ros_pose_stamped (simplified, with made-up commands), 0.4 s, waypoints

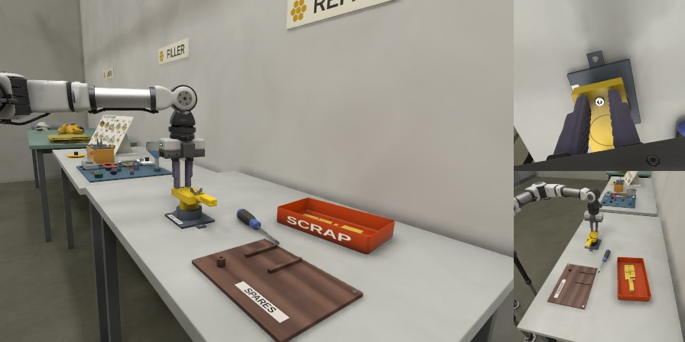R 716 203 90, -1 1 -100, 97 -23 -1, 20. Base. Camera 237 -450 285, 76 62 -19, 64 -77 4
pose: {position: {x: 0.7160, y: 0.2027, z: 0.0901}, orientation: {x: -0.785, y: -0.620, z: 0.000, w: 0.005}}
gripper: {position: 0.0200}
base: {forward: 0.0000, left: 0.0000, turn_left: 0.000}

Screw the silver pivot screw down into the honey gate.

pose: {position: {x: 0.7168, y: 0.2026, z: 0.0901}, orientation: {x: -0.439, y: -0.899, z: -0.004, w: 0.009}}
base: {forward: -0.0001, left: 0.0001, turn_left: 0.000}
